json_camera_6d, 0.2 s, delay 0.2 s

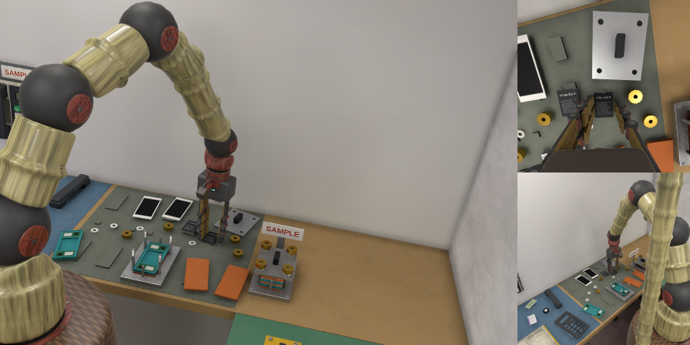R -128 165 1508, -12 88 46, 93 27 -27, 39. Base. Camera 883, 12 -88 -47
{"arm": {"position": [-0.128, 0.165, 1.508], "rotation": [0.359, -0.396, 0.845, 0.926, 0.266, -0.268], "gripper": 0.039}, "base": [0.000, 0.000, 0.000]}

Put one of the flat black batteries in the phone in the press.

{"arm": {"position": [-0.131, 0.155, 1.497], "rotation": [0.354, -0.396, 0.847, 0.928, 0.263, -0.265], "gripper": 0.036}, "base": [0.000, 0.000, 0.000]}
